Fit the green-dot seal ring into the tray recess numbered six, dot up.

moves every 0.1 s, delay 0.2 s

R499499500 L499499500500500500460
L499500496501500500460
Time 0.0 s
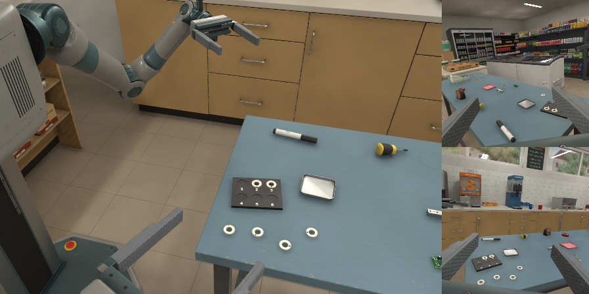C539 R501604329559507580580507440128e388643281 L516612508557507418418496443128e416665551

L499502489502499501460
L499506477504498503460
L499510464506496505460
L499515451508496507482
L499519441509495509500e507498499
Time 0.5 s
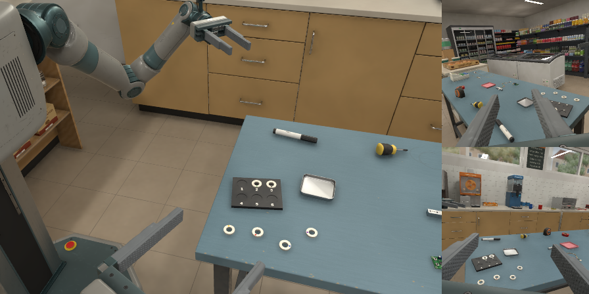C539 R501604329559507580580507440128e388642281 L516613502558511419419496441047e416665551

L499522435510494510500e514497497
L499523432511493510500e522496494
L501524432512493510500e531495489
L504525433512494509500
L509527434512494509500
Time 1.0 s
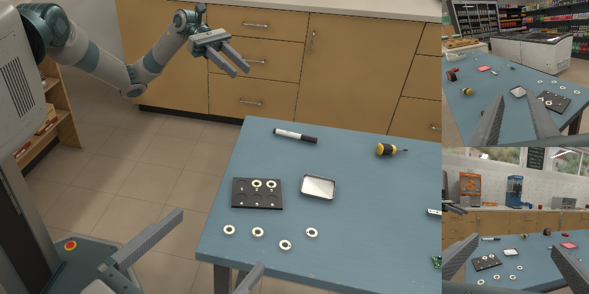C539 R501604329559507580580507440128e388642281 L517622478562530427425494434040e421663550

L515530436511494510500
L516531436511494510500
L514532436511494510500
L508533436511494510500
L501534436512493510500e541508435
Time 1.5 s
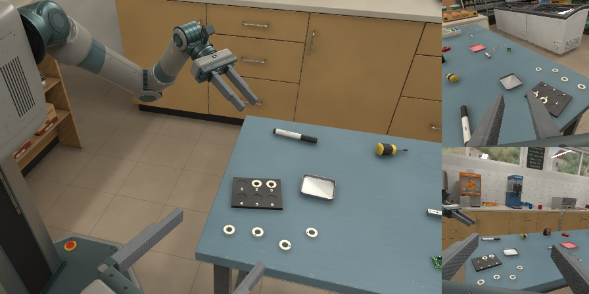C539 R501604329559507580580507440128e388642281 L522634453562548438431495428040e440663537

L496538439512493510500e533509433
L494542442512493510500
L496542452511494509500
L499539464509495508500
L502531477507496506500
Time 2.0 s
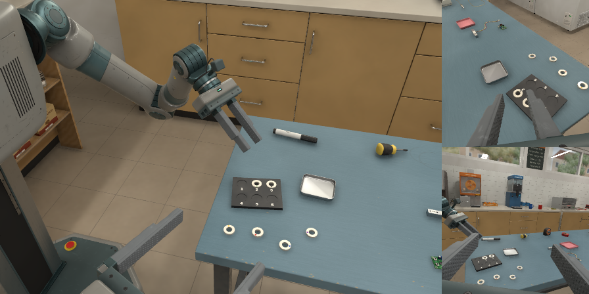C539 R501604329559507580580507440128e388642281 L522649429559565452438498421040e452666513

L503523487505498504500
L503514494503499502500
L502509498
L501504499501500501500
L500502500
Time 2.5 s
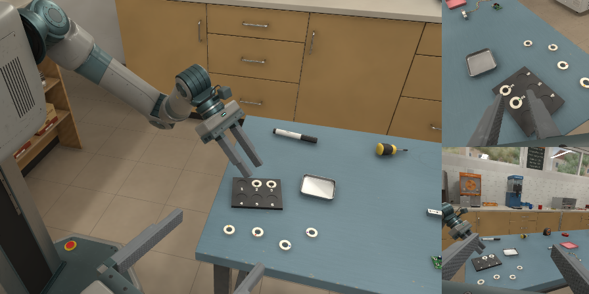C539 R501604329559507580580507440128e388642281 L524658423557571459441500419040e454667506

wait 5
L499499502
hold
hold
L499499502
hold
hold
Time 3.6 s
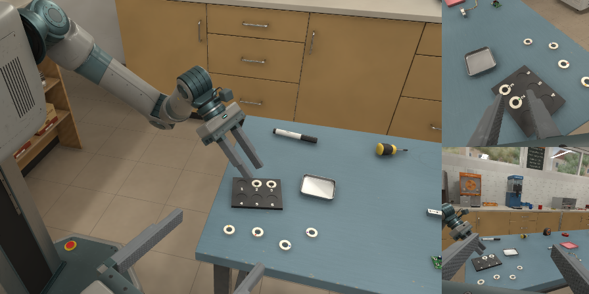C539 R501604329559507580580507440128e388642281 L524659423556572459441500419040e454667505

hold
L502504499
L506510497
L508515496499499500500
L508517496
L506515498
L503511499
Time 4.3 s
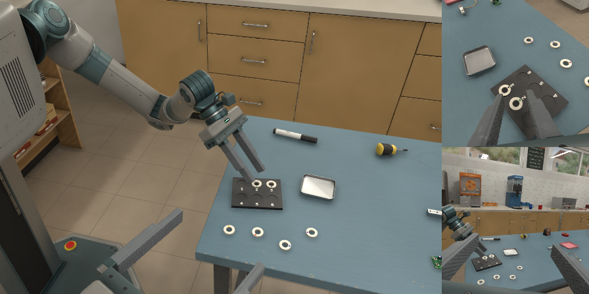C539 R501604329559507580580507440128e388642281 L526663422556572459442500419040e453668505

L501507500
L500504500
L500502501
hold
hold
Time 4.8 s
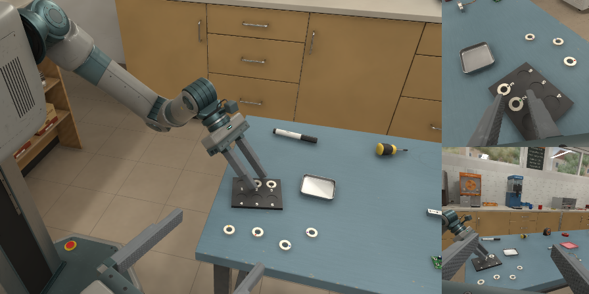C539 R501604329559507580580507440128e388642281 L527666421557572459442500419040e451669505

hold
L499499501500500500479
hold
hold
hold
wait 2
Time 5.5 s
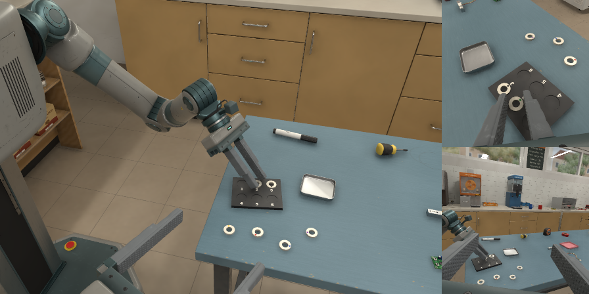C539 R501604329559507580580507440128e388642281 L527667421557572459442500419025e451669505

hold
L500499501500500500491
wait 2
L499497501
L499495501
L500491499
L501487496
L506485488500501500500
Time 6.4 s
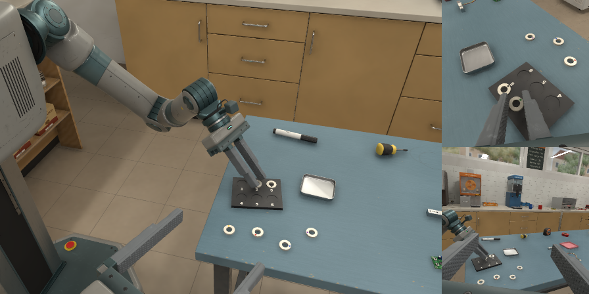C539 R501604329559507580580507440128e388642281 L527666421557572459442500419025e452669505

L510485479
L513492474500502500500
L513500474
L510506481
L506508488
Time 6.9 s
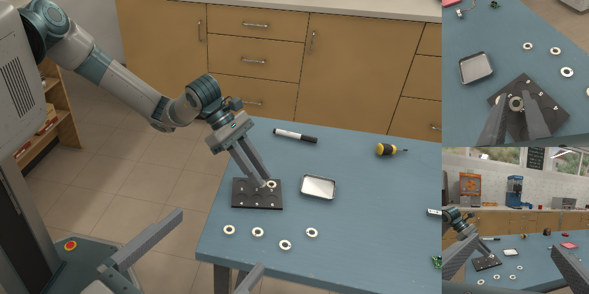C539 R501604329559507580580507440128e388642281 L530662415556572459441500419025e457666498

L502507495
L500505498e496504496
Le497503497
hold
hold
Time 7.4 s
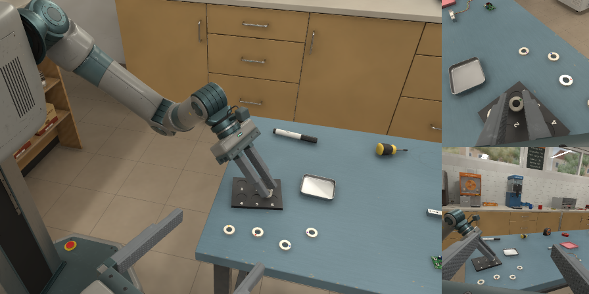C539 R501604329559507580580507440128e388642281 L532665411556572458440500420025e457667496

hold
hold
L502500499
L505500497
L507500495
L508501495
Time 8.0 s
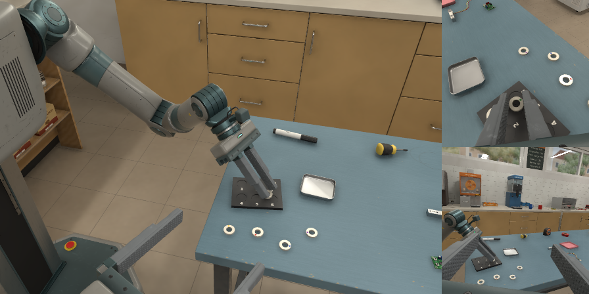C539 R501604329559507580580507440128e388642281 L533665410556572458440500420025e457667495

L506501496
L504502498
hold
L500502501
L499502501
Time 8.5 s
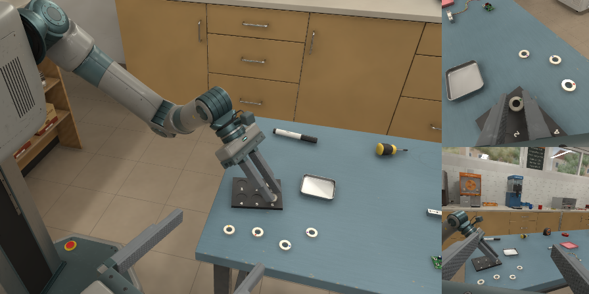C539 R501604329559507580580507440128e388642281 L535666408556572458440500420025e458666493

L499502501
hold
hold
hold
L500499501500501500510
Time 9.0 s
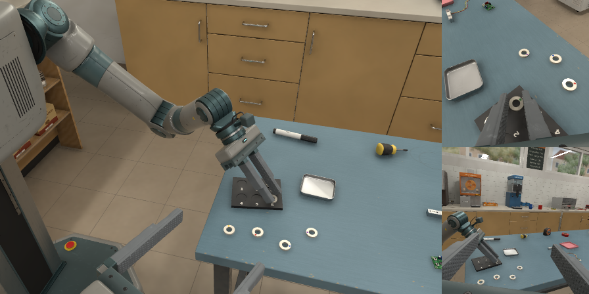C539 R501604329559507580580507440128e388642281 L535667408556572458440500420025e457666494

L500499501500501500507
hold
L499497501
L499496501
L498490502
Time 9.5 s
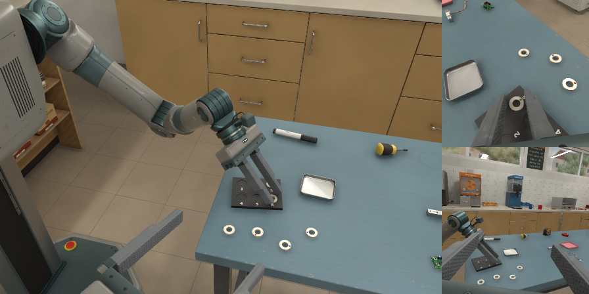C539 R501604329559507580580507440128e388642281 L535667408555572458440500420032e458666494

L497484503
L493472506
L488462510e516484506
L483456514e521478514
L479455517e523472522
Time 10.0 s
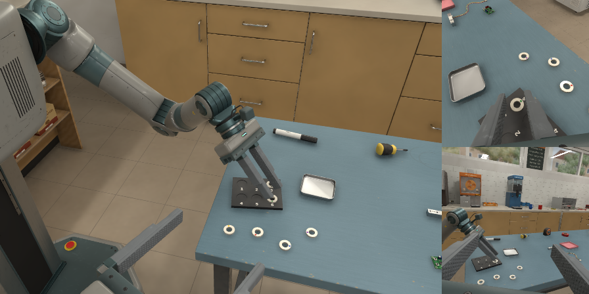C539 R501604329559507580580507440128e388642281 L534660409555572458440500420032e460664494

L479463516500500500500e522471526
L482471514e519472527
L488482510e513480520
Le507488511
hold
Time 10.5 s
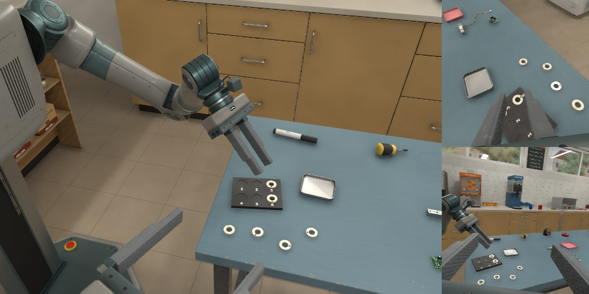C539 R501604329559507580580507440128e388643281 L527646415556571458440500420032e468654503

hold
hold
hold
hold
hold
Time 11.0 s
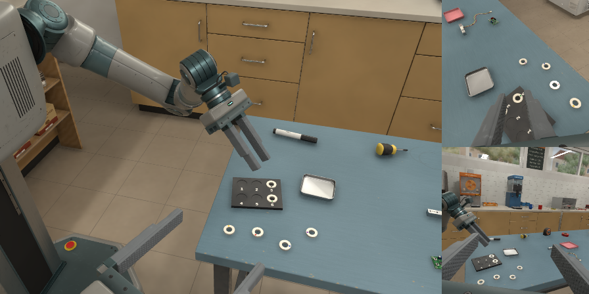C539 R501604329559507580580507440128e388642281 L526645415556572458440500420032e468652504

hold
hold
hold
hold
hold
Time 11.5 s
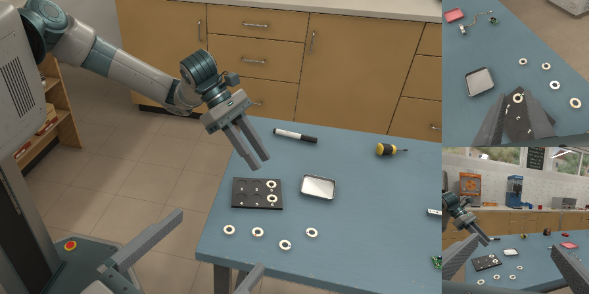C539 R501604329559507580580507440128e388642281 L527645415556572458440500420032e468652504

done
